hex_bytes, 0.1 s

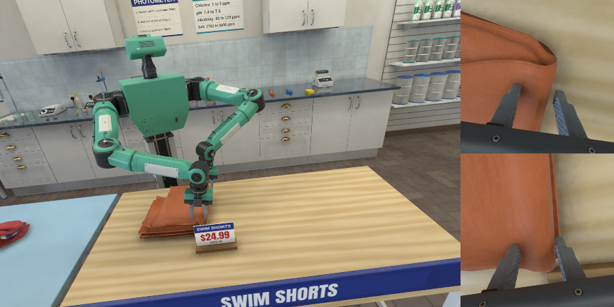R -189 664 794, -15 99 -1, 99 15 2, 44. L -176 666 986, -13 99 0, 99 13 1, 42. Base. Camera 741, -4 44 90, 100 8 0

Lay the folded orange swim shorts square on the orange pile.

7F880F7FA7BB8027F48718018187F77C58027F8891800800800
